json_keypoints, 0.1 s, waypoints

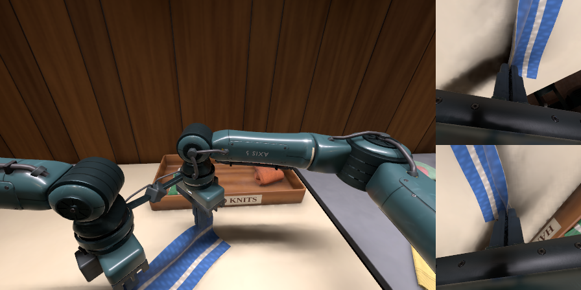R 408 16 854, -2 0 -100, 75 66 -1, 2. L 295 139 854, -1 -1 -100, -74 -67 1, 2. Base. Camera 120 -6 1211, 88 -6 -47, -7 -100 0
{"right": {"points": [409.8, 15.8, 973.6, 399.6, 8.9, 853.7, 416.3, 23.7, 853.5]}, "left": {"points": [296.3, 139.7, 973.6, 286.3, 131.6, 853.8, 302.8, 146.6, 853.5]}, "base": [0.0, 0.0, 0.000]}

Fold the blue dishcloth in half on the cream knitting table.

{"right": {"points": [431.8, 34.7, 933.6, 421.2, 27.4, 813.7, 439.8, 43.8, 813.6]}, "left": {"points": [318.8, 160.8, 932.9, 308.2, 151.8, 813.0, 326.7, 168.6, 812.8]}, "base": [0.1, -0.2, 0.000]}
